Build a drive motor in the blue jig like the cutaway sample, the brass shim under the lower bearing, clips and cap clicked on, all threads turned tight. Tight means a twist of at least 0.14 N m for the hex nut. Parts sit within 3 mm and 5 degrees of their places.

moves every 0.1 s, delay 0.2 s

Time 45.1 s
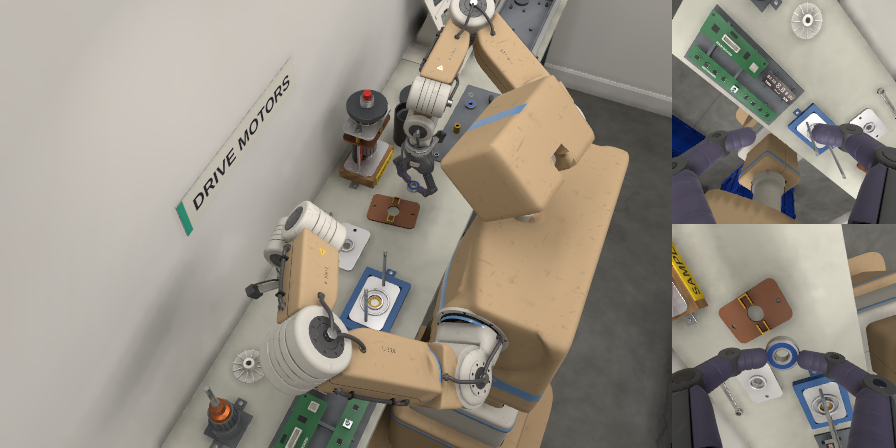C556 R533805477500600501564501423024t500478630i500519630e557713518 L475768382500600500466500594047t500532630i500468630e485687328

R472482441499504500500
R472482442499504501500
R475483448499503501500
R479485455499502500500
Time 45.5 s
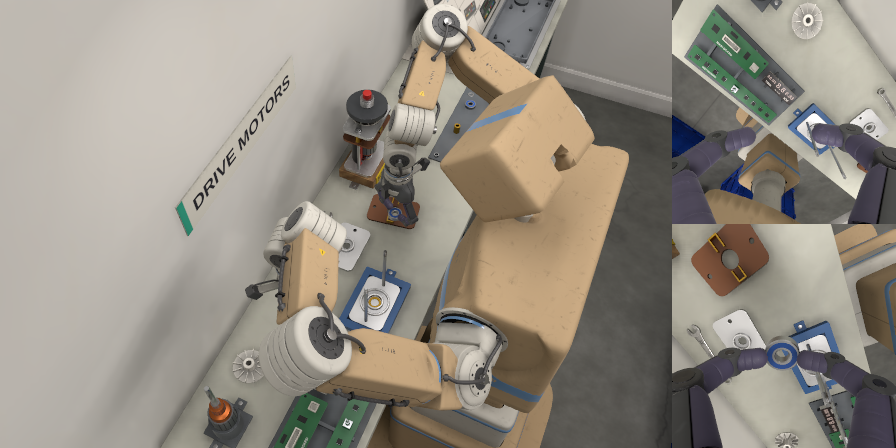C556 R519798449500600501558501418024t500478630i500519630e542708496 L475768382500600500466500594047t500532630i500468630e485687328

R485489465
R490494476500501501500
R496497488
hold
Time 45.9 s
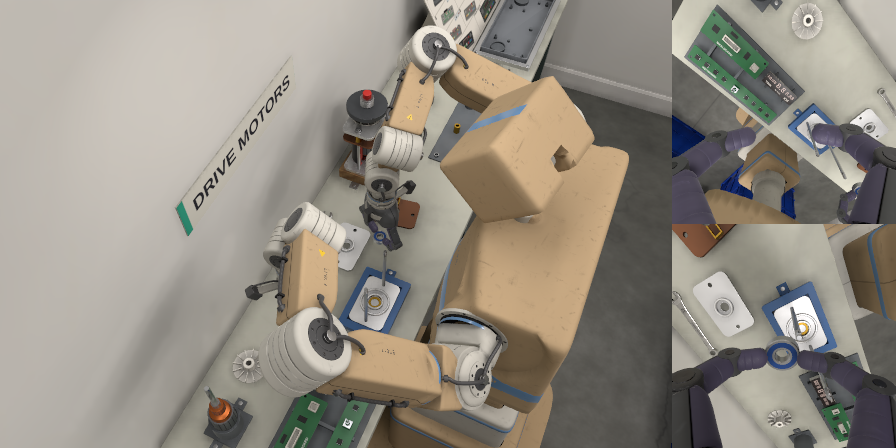C556 R513794437500600501557500418024t500478630i500519630e536706482 L475768382500600500466500594047t500532630i500468630e485687329

hold
hold
hold
hold
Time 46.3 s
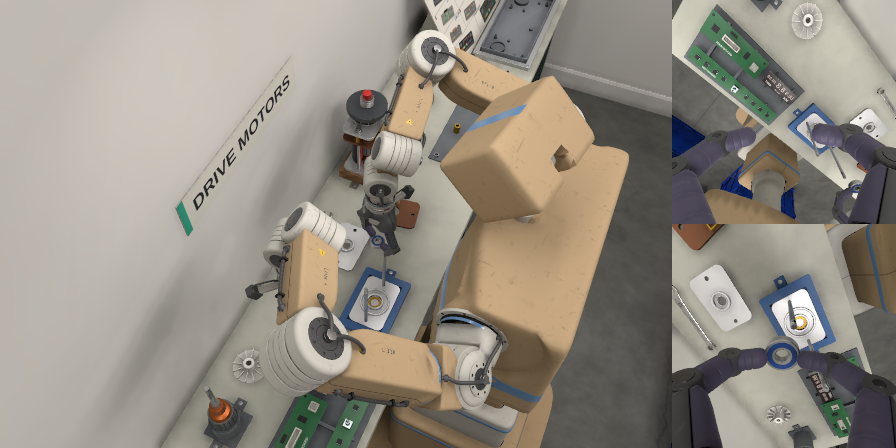C556 R513794436500600500556501417024t500478630i500519630e536706481 L475768382500600500466500594047t500532630i500468630e485687329

R502499502
R502500503
hold
R502499501
hold
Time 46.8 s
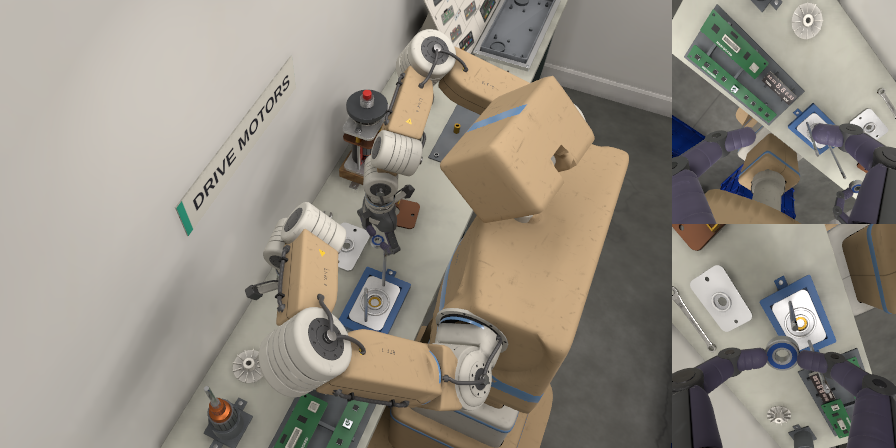C556 R513795436500600500556501417024t500478630i500519630e536706481 L475768382500600500466500594047t500532630i500468630e485687328

hold
B499502500
B496510500
B492521500
B489529500
B490527500
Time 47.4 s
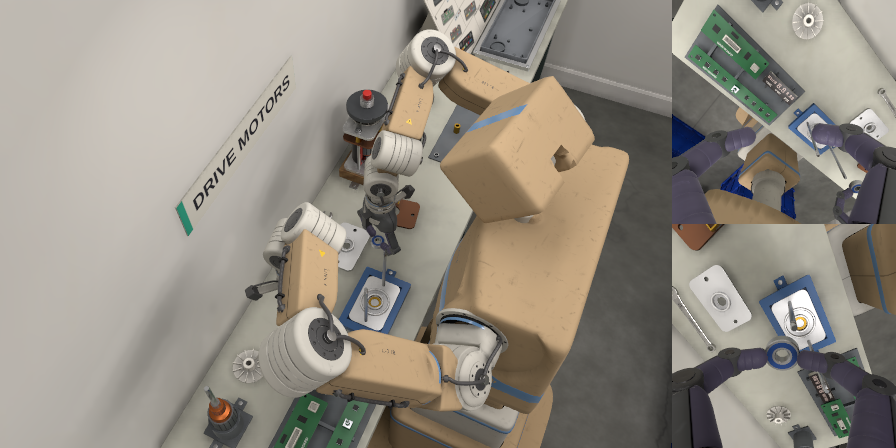C556 R513795433499600500556500417024t500478630i500519630e536706477 L474768379500600500466500594047t500532630i500468630e484687324

B493518500
hold
hold
hold
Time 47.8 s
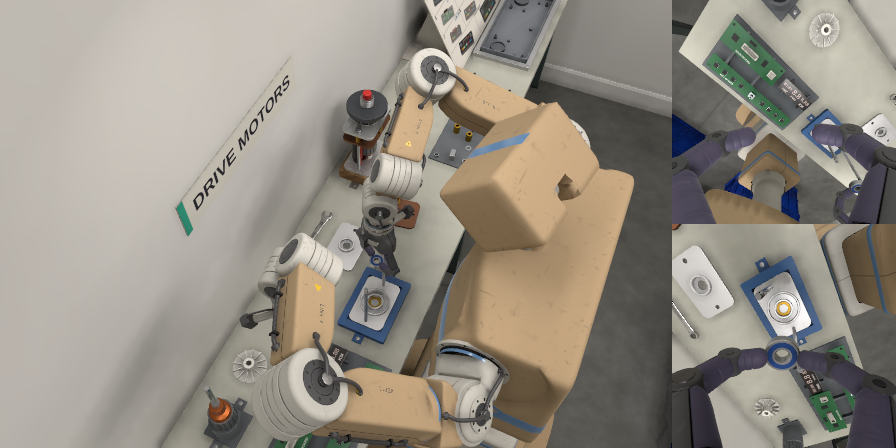C556 R511794422500600501556501417024t500478630i500519630e535706469 L473768368500600501466499594047t500532630i500468630e484687316

hold
R501498496500500500500
hold
hold
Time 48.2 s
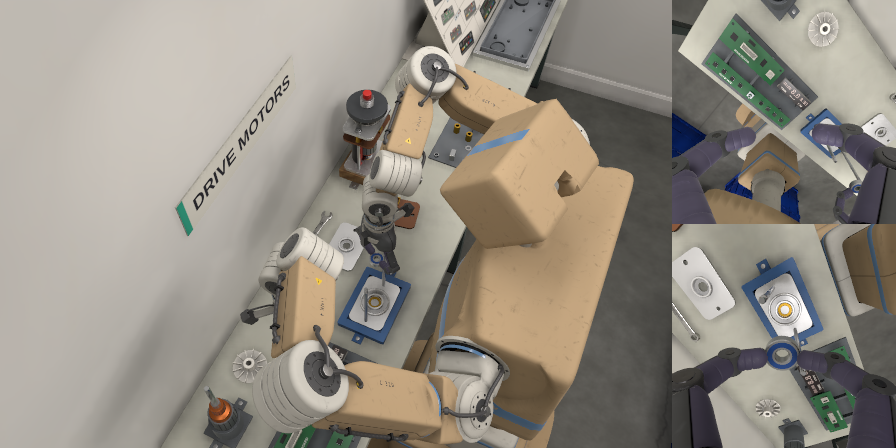C556 R512794424500600500556500417024t500478630i500519630e535706469 L473768369500600500466500594047t500532630i500468630e484687316

hold
hold
hold
R501510500
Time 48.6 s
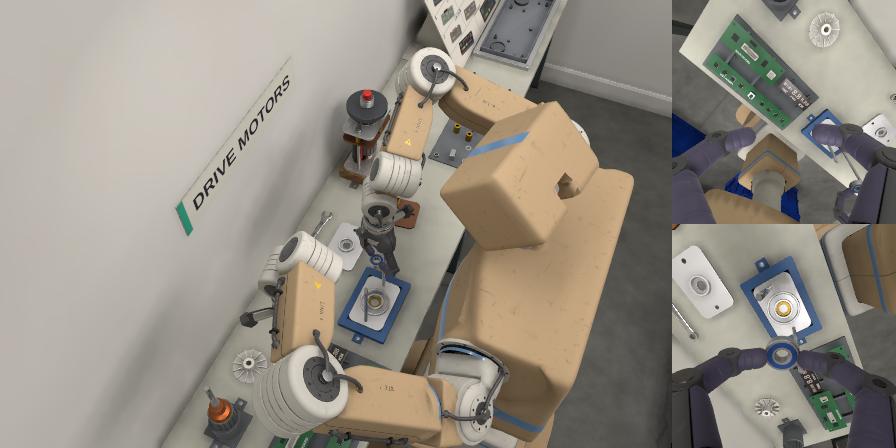C556 R512794424500600500556500417024t500478630i500519630e535706469 L473768369500600500466500594047t500532630i500468630e484687316

R501522500
R501535500
R501543500
R501551500t500508496i500490496
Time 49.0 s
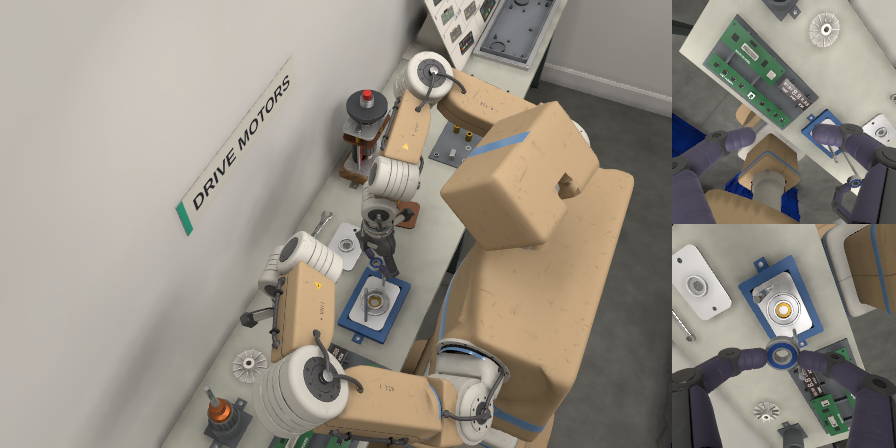C556 R511803424500600500556500417024t500478630i500519630e533712468 L473768369500600500466500594047t500532630i500468630e484687316

R501552500
R501545499
R501538499
R502528500
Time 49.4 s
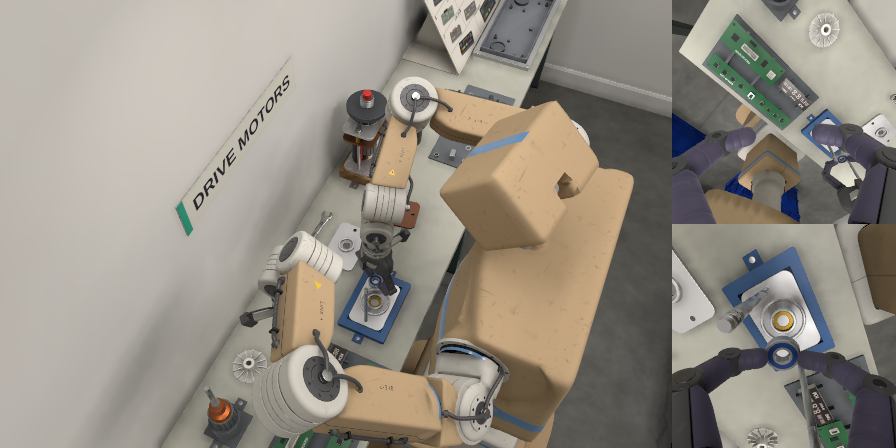C556 R511822424500600500556500417024t500478630i500519631e528727466 L473768369500600500466500594047t500532630i500468630e484687316

R502518501e498510497
R501508501e498503498
hold
hold
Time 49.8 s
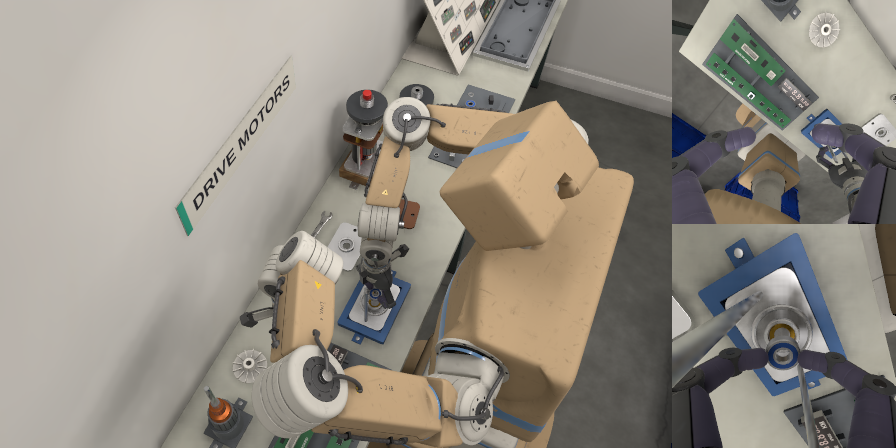C556 R511833424500600500556500417024t500478630i500519631e528733465 L473768369500600500466500594047t500532630i500468630e484687316

hold
R501506501
R501514501
R501515501
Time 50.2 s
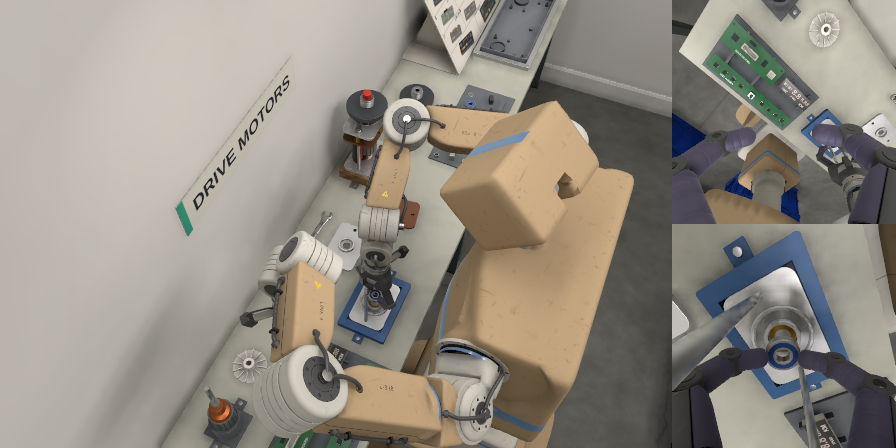C556 R511834424500600500556500417024t500478630i500519631e527734465 L473768369500600500466500594047t500532630i500468630e484687316

R501510501
R502508501
R502506500
R501503500
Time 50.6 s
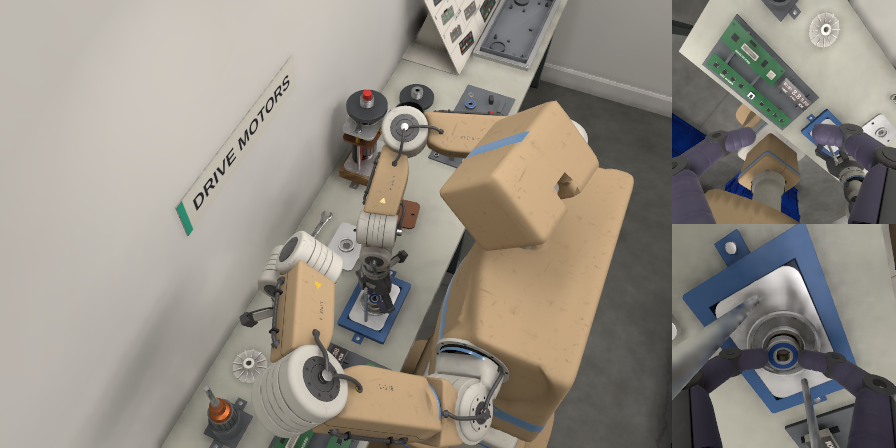C556 R511840424500600500556500417024t500478630i500519631e527738464 L473768369500600500466500594047t500532630i500468630e484687316

Ri500488495
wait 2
Rt500504498i500494497
Rt500500499i500499500
Rt500498500i500502500
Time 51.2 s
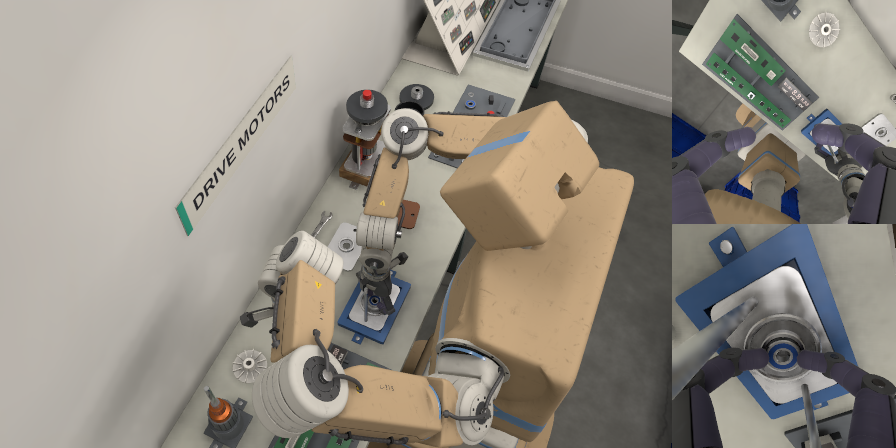C556 R511841424500600500556500417023t500479630i500519631e527739464 L473768369500600500466500594047t500532630i500468630e484687316

Rt500495500i500505500
Rt500491500i500512500
Ri500510500
Rt500496500i500506500
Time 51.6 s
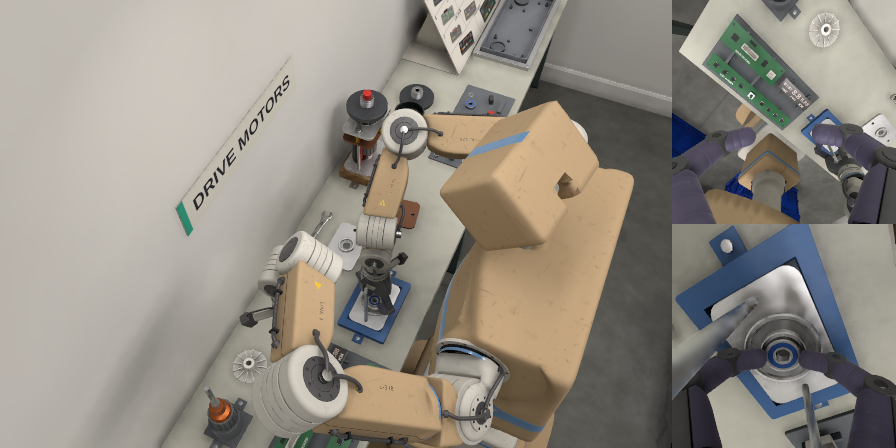C556 R511841424500600500556500417036t500473630i500525631e527739464 L473768369500600500466500594047t500532630i500468630e484687316

hold
R501492500
R501478501
R502462503
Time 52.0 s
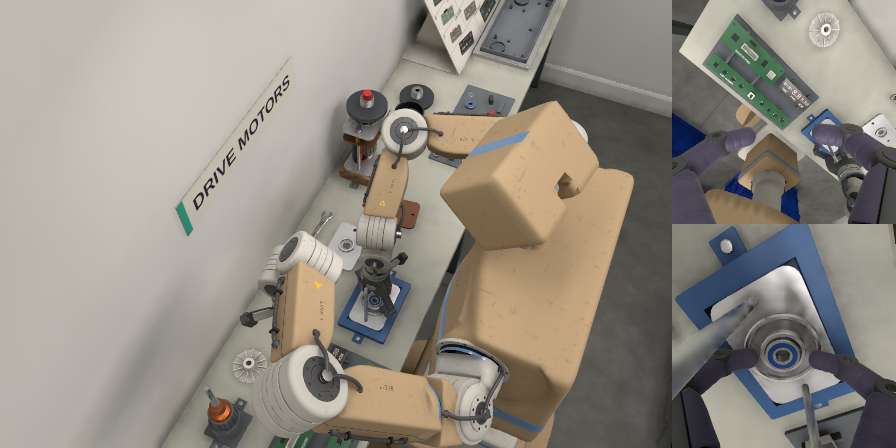C556 R511840424500600500556500417042t500470630i500529631e527738464 L473768369500600500466500594047t500532630i500468630e484687316

R503448505
R505440511
R508437518e515454523
R511438527500501499500e522453530
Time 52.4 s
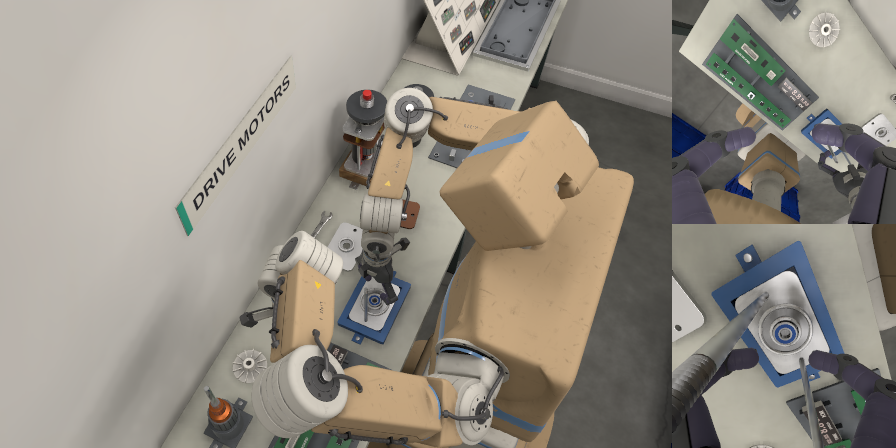C556 R512817427499600500556500417042t500470630i500529631e530725469 L473768369500600500466500594047t500532630i500468630e484687316

R515443536
R520451545
R523461552e541471544
R526470557e548473543
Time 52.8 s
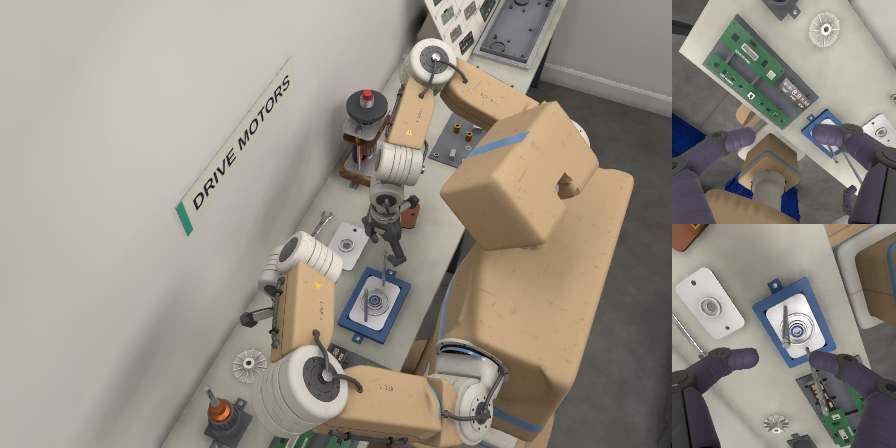C556 R519795443499600500556500417042t500470630i500529631e541707484 L473768369500600500466500594047t500532630i500468630e484687316

R527477559e552482542
R528483562e554494542
R528489564e556497537
R528493566e555500531
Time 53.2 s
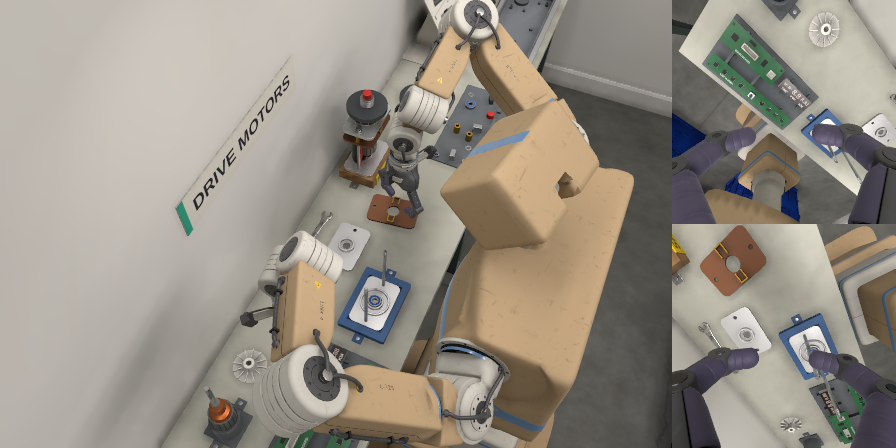C556 R528787464499600499556500417042t500470630i500529631e563700502 L474768369500600500466500594047t500532630i500468630e484688316

R526498565e551508526
R524502565e546516523
R522505565e539516517
R519507566e532511511
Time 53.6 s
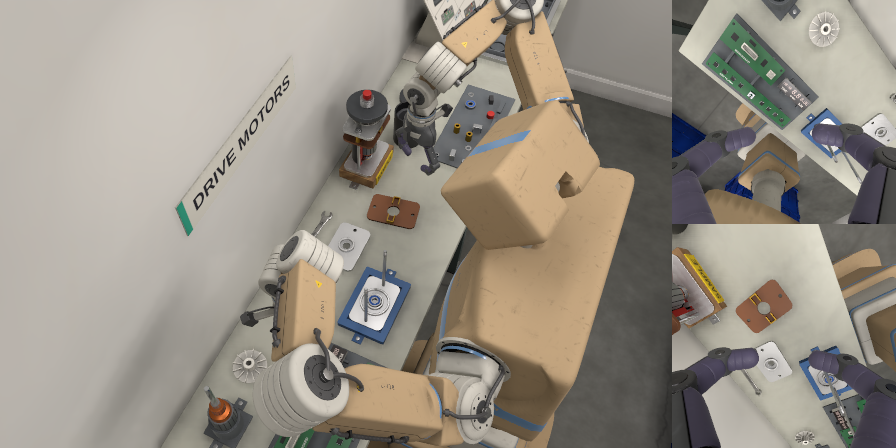C556 R540787494499600499556499417042t500470630i500529631e586703514 L474768370500600500466500594047t500532630i500468630e484688316

R516510567e523512508
R512513567e512514507
R507516568e501516507
R502520565e488514505
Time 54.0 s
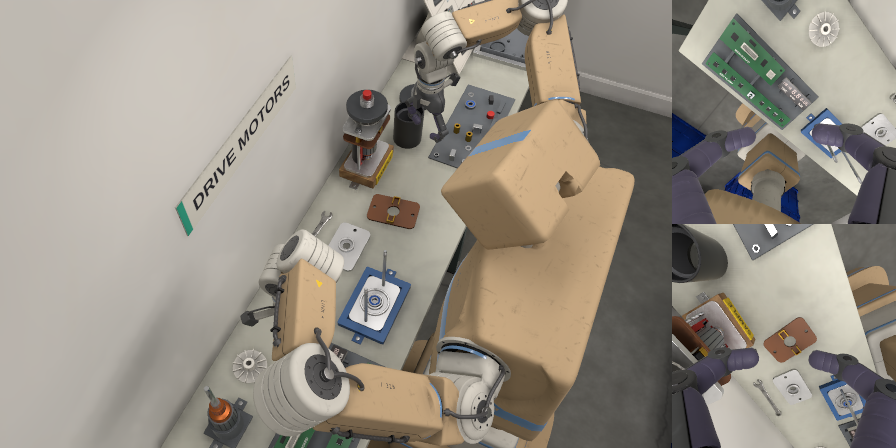C556 R545792522500600498556499417042t500470630i500529631e597709518 L474768370500600500466500594047t500532630i500468630e484687316

R497524564
R491527559
R487528550e458526500
R487526540e459529498
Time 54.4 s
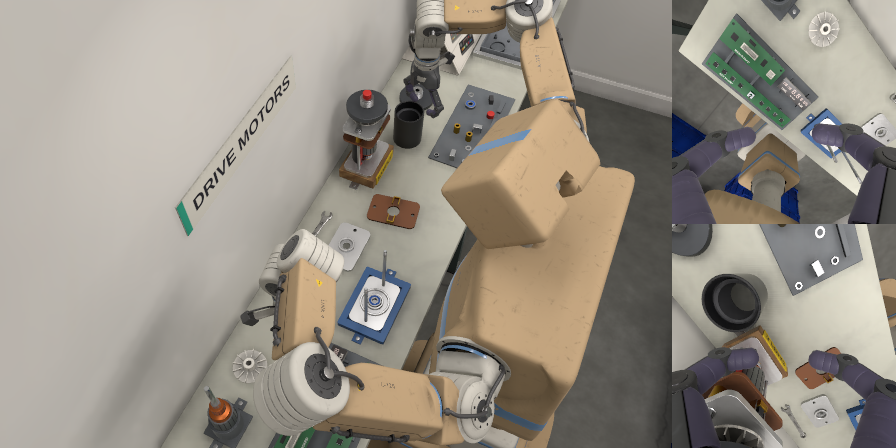C556 R544801545500600498555498417042t500470630i500529631e589714520 L474768370500600500466500594047t500532630i500468630e484687316

R490521526e466527496
R493512515e477517496
R498505506
hold
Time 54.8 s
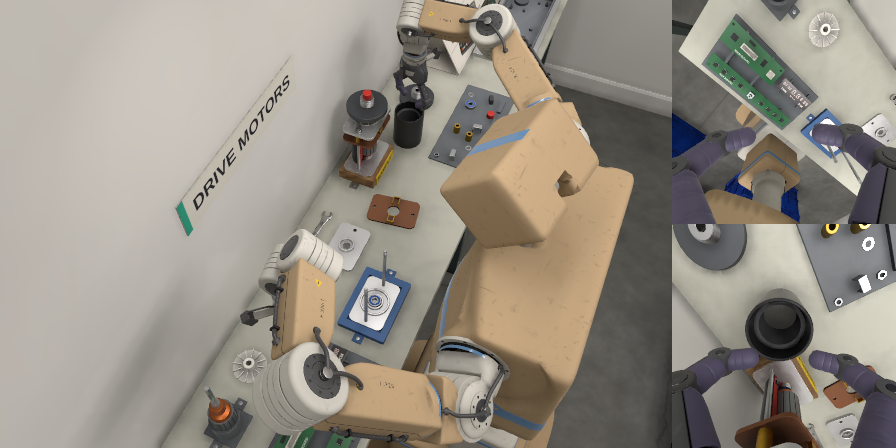C556 R539810557500600499556499417042t500470630i500529631e575724519 L474768370500600500466500594047t500532630i500468630e484687316

hold
hold
hold
hold
R500498496
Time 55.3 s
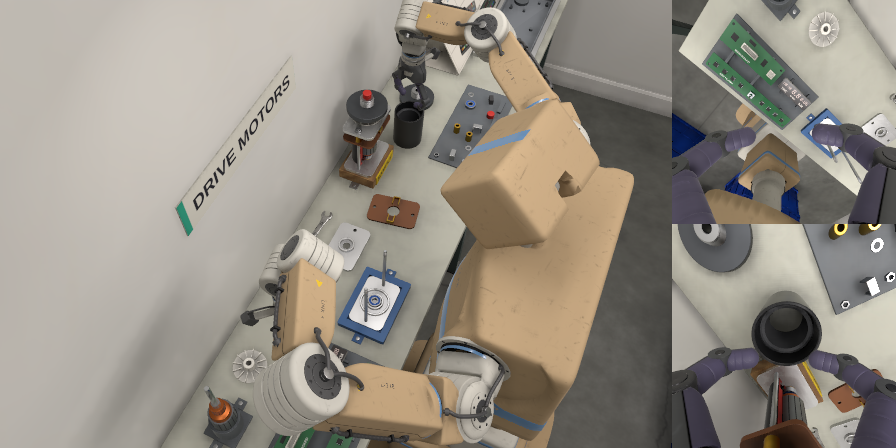C556 R539810558500600500556500417042t500470630i500529631e575725519 L474768370500600500466500594047t500532630i500468630e484687316

hold
R501498497500501500500
hold
hold
Rt500499500i500501499
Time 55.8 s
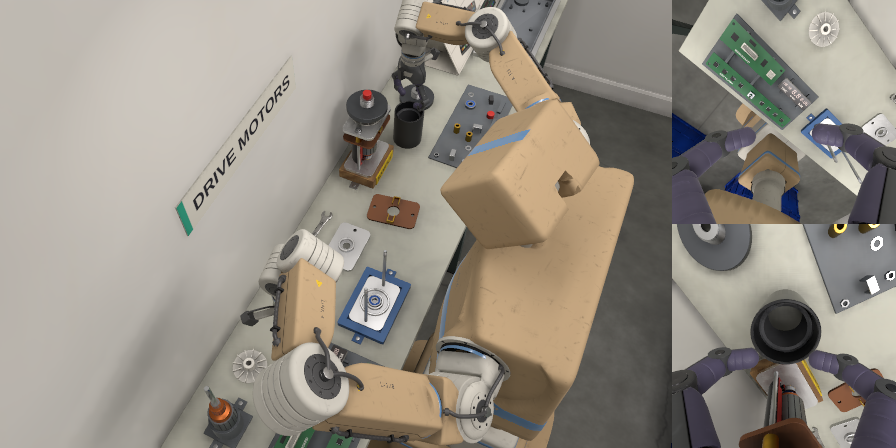C556 R539810557500600500555500416042t500470630i500529631e575725519 L474768370500600500466500594047t500532630i500468630e484687316

Rt500495506i500513513
Rt500482515i500525516
Rt500474515i500522513
Ri500516505
hold
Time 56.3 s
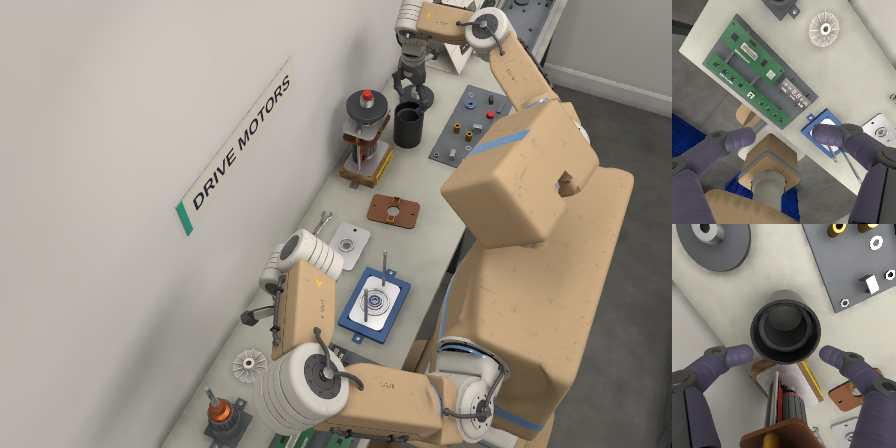C556 R539810557500600500555500416085t500450645i500552646e575725519 L474768370500600500466500594047t500532630i500468630e484687316

hold
hold
Rt500499500
R502503497
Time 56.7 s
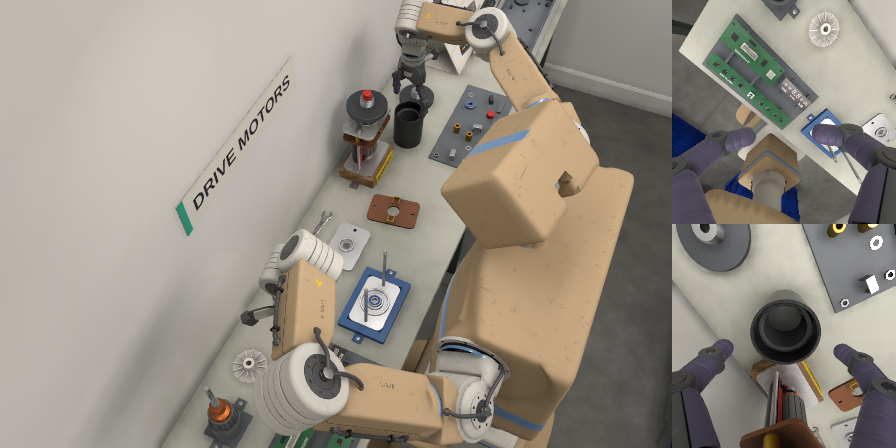C556 R539810557500600500555500416097t500443646i500556647e575725519 L474768370500600500466500594047t500532630i500468630e484687316

R503511497
R503518498500499500500
R502522499
R501520498e496518502
R501514498e497515502
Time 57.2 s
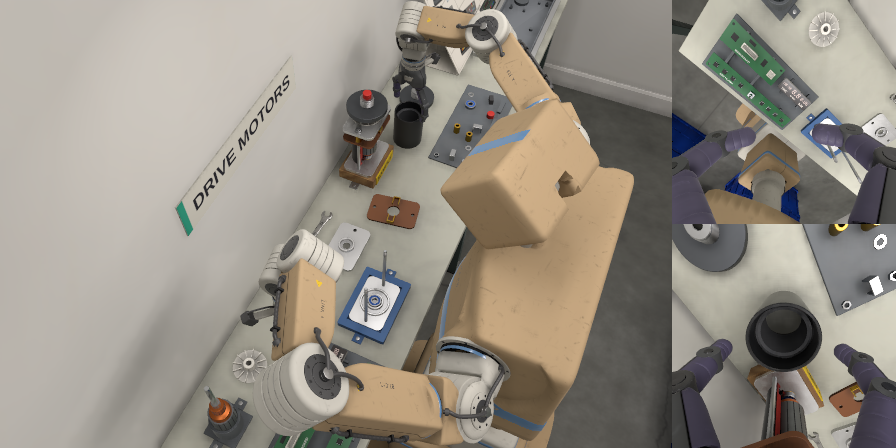C556 R539816557500600499556499417097t500442646i500556647e575729520 L474768370500600500466500594047t500532630i500468630e484687316

R502507498e497510499
hold
R501499498
hold
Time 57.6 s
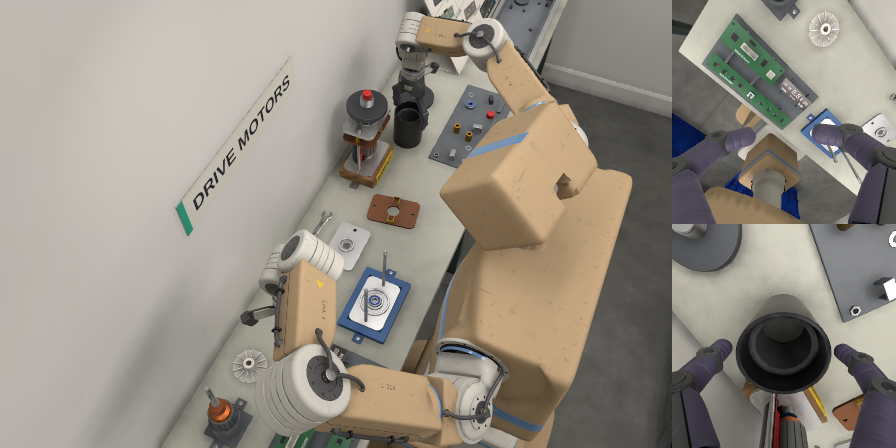C556 R540822557500600499556500417097t500442646i500556647e575732520 L474768370500600500466500594047t500532630i500468630e484687316

hold
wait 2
R501497498
hold
hold
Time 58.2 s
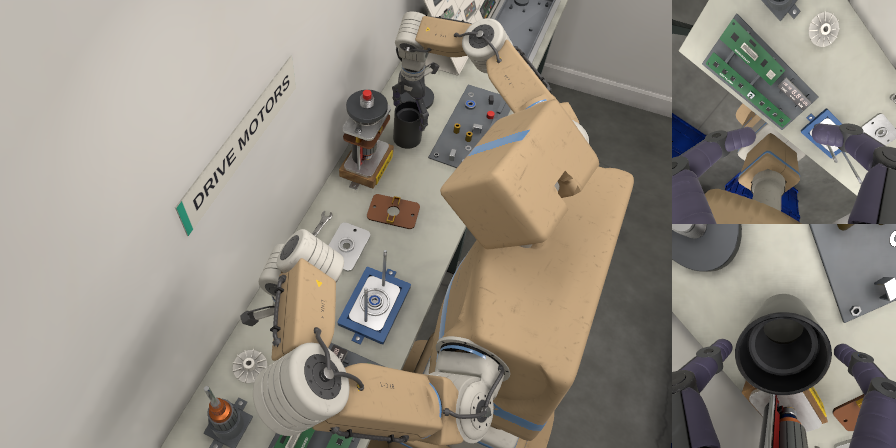C556 R539822557500600499556500417097t500442646i500556647e575733520 L474768370500600500466500594047t500532630i500468630e484687316

Rt500503500i500498500
Rt500506500i500495500
hold
Ri500495500
Ri500495500
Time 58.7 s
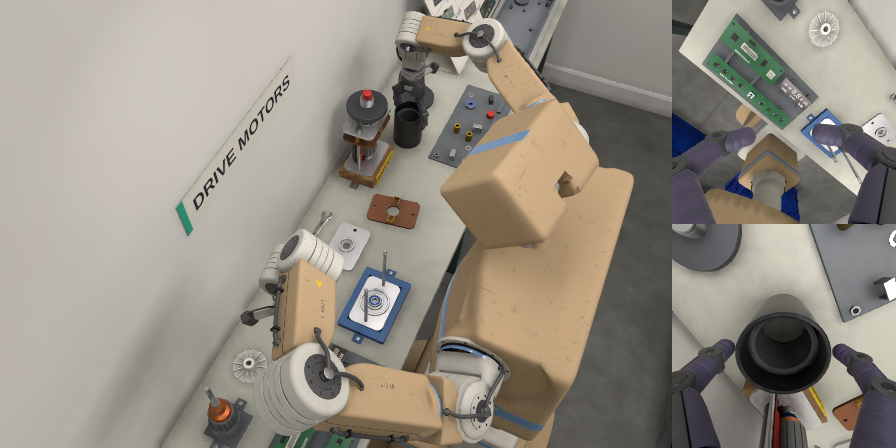C556 R539822557500600499556500417089t500447646i500553647e575733520 L474768370500600500466500594047t500532630i500468630e484687316

Rt500501500i500495500
Rt500497500i500495500
Ri500495500
Ri500495498
Rt500503500i500497500
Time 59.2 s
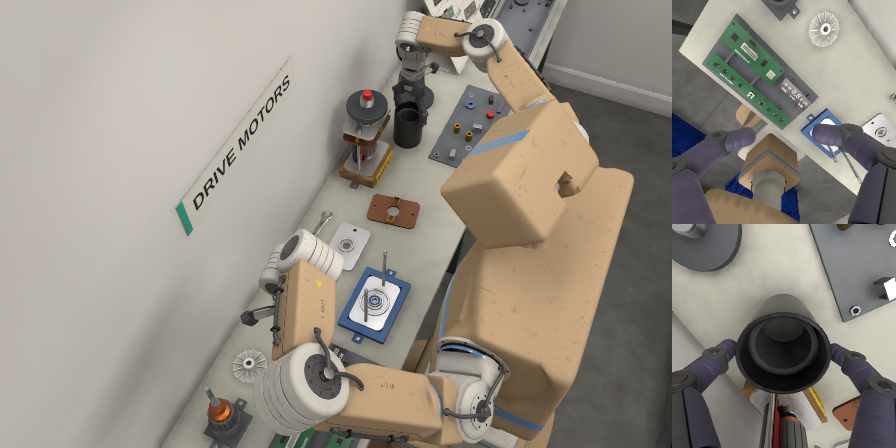C556 R539822557500600499556499417084t500445646i500546646e575733520 L474768370500600500466500594047t500532630i500468630e484687316

Rt500515500i500482499
Rt500529498i500464494
Rt500538492i500447482
Rt500537492i500447481
Rt500539491i500445479
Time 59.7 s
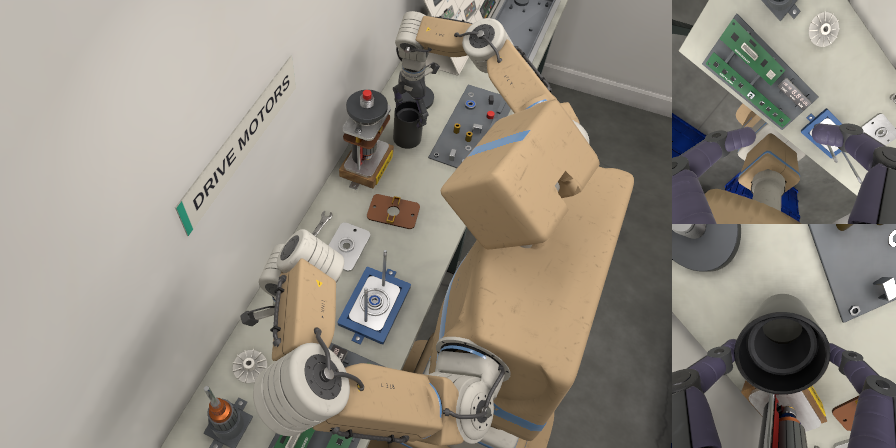C556 R539822557500600499556499417074t500454646i500544646e575733520 L474768370500600500466500594047t500532630i500468630e484687316

Rt500538491
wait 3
R501494498
R501488498
R503484493
R506481486501500501500
R510474477
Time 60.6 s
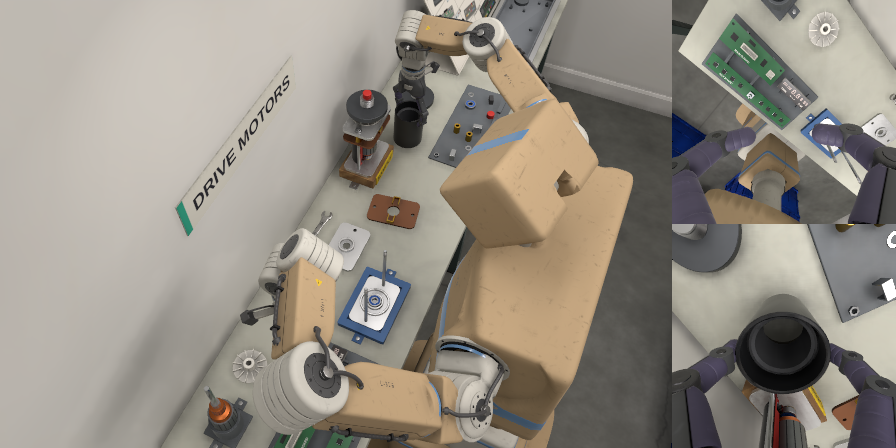C556 R540820557500600499556499417074t500454646i500544646e577731520 L473768370500600500466500594047t500532630i500468630e484687315

R512471469
R512469460
R511468453e525486501
R507466448e519484499
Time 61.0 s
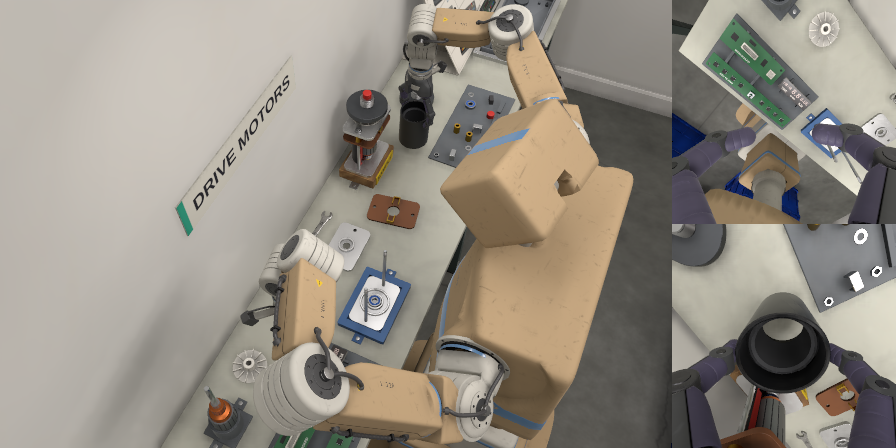C556 R544811545499600501556501417074t500454646i500544646e591726523 L474768370500600500466500594047t500532630i500468630e484688315

R505467446e511481497
R502467444e502475494
R499467445e495472492
R496468444e489470490
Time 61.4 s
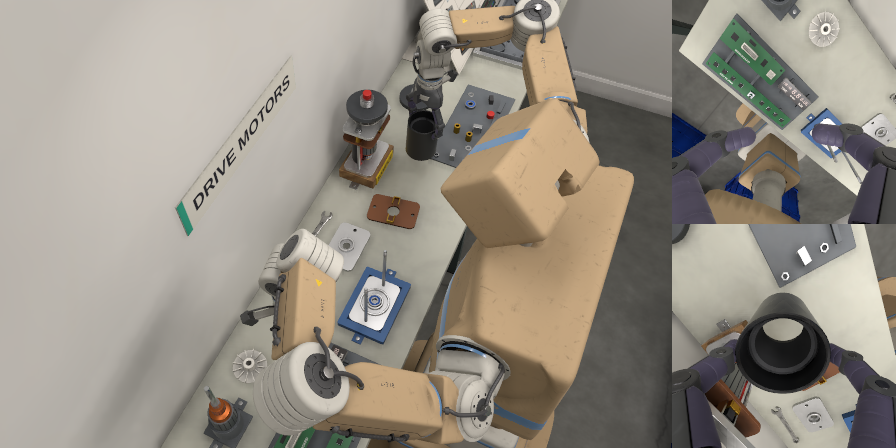C556 R546800524499600501556502417074t500454646i500544646e598718522 L474768370500600500466500594047t500532630i500468630e484687315

R494469443e483470488
R492470443e478472486
R489472445e475467480
R487473445e472466476
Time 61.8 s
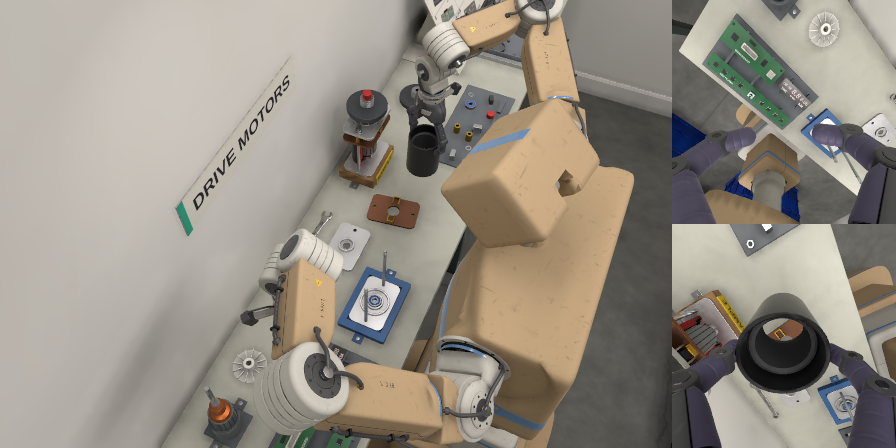C556 R543789501499600501556502417074t500454646i500544646e592707517 L474768370500600500466500594047t500532630i500468630e484687316

R486474444e470470475
R484475442e466475473
R482477444e466478470
R480478444e466480466
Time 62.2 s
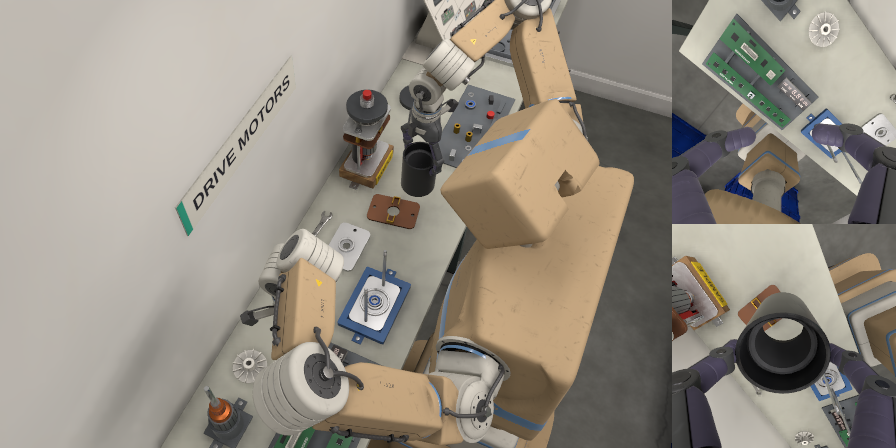C556 R537780479499600501556501417074t500454646i500544646e580694508 L474768370500600500466500594047t500532630i500468630e484687316

R478479443e465482462
R477481442499499500500e464486461
R477484444e466490459
R476486444e467493456
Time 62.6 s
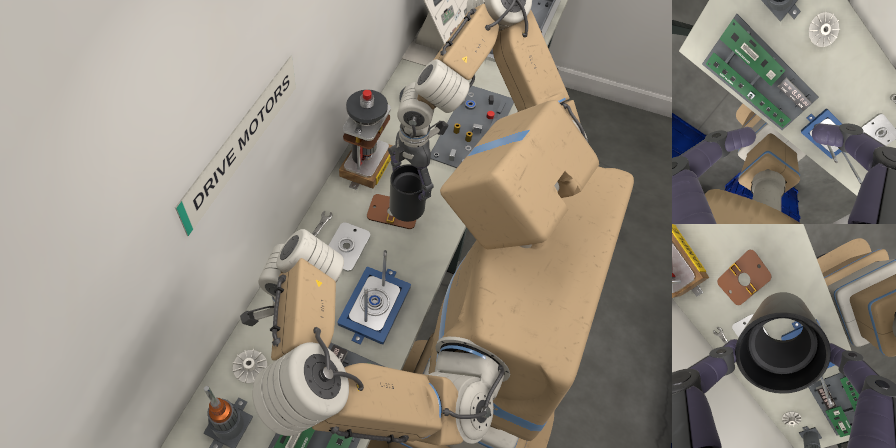C556 R528774457500600501556501417074t500454646i500544646e566687493 L474768370500600500466500594047t500532630i500468630e484687316

R476489446e471496455
R477492450e475499456
R480495456e479501460
R484497467e485503469
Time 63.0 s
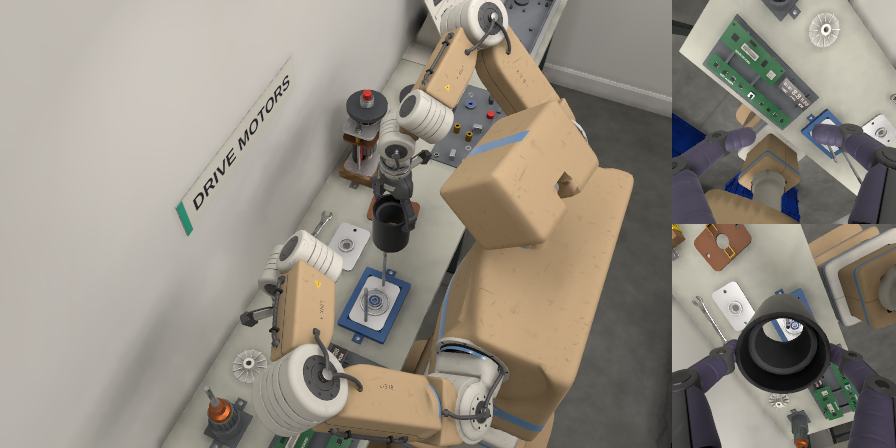C556 R516771432500600501556501417074t500454646i500544646e553685474 L473768369500600500466500594047t500532630i500468630e484687316

R488498475e489503475
R493500485e492504485
R497502494e494504494
R500502499e497503499
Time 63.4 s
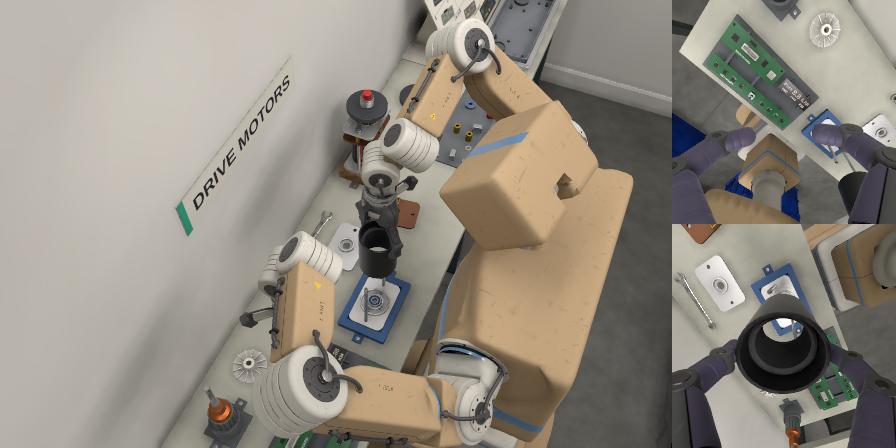C556 R511772423500600501556501417074t500454646i500544646e548687464 L473768369500600500466500594047t500532630i500468630e484687316

Re499501500
hold
hold
hold
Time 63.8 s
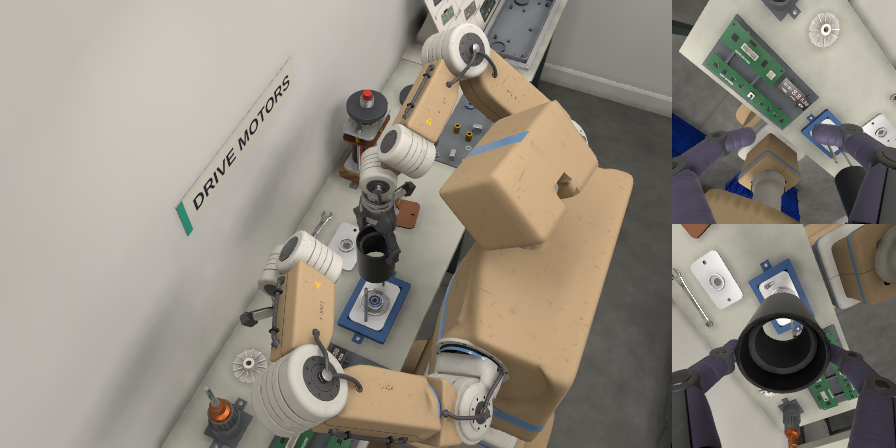C556 R511774423500600500556500417074t500454646i500544646e546688463 L473768369500600500466500594047t500532630i500468630e484687316

hold
R502495501
R503496503
hold
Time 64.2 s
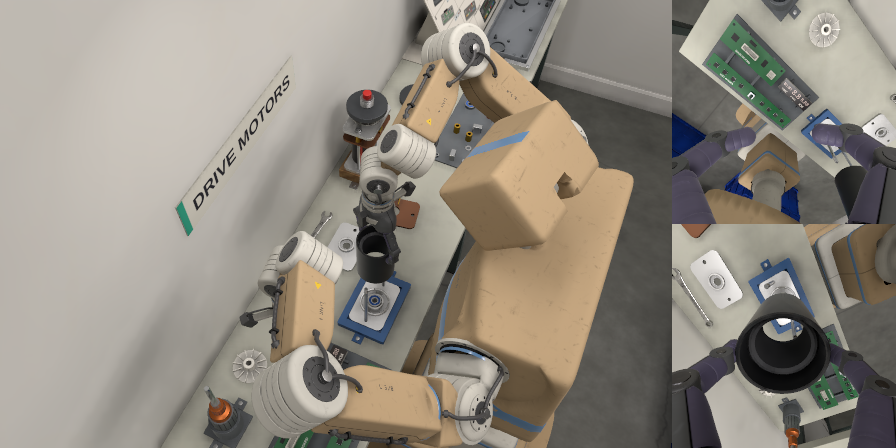C556 R511774423500600500556500417074t500454646i500544646e546688464 L473768369500600500466500594047t500532630i500468630e484687316

hold
hold
R502503501498500501500e498503505
R502513502497500502500e495509510
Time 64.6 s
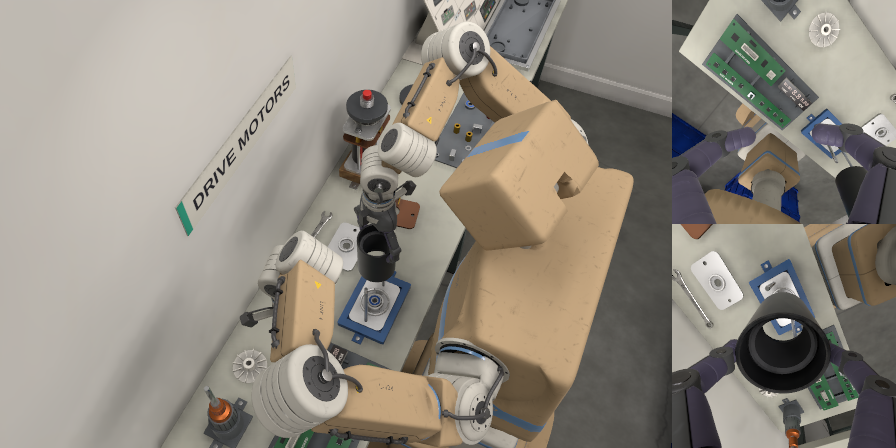C556 R511774423500600500556500417074t500454646i500544646e547688464 L473768369500600500466500594047t500532630i500468630e484687316

R502526503e489516508
R502534502e485520503
R502541501e482524499
R502544500e482527498
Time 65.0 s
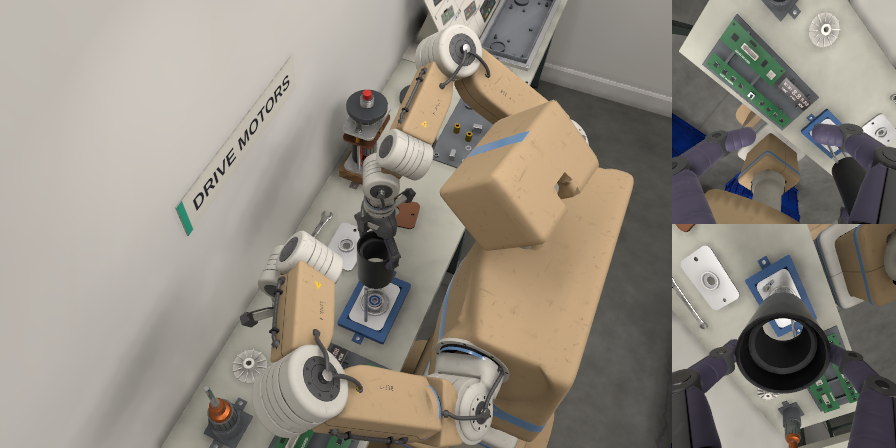C556 R511786424498600498556499417074t500454646i500544646e542694467 L473768369500600500466500594047t500532630i500468630e484687316

R502541500e484526497
R502536500e486526497
R502528501e489521498
R502517501e493515497
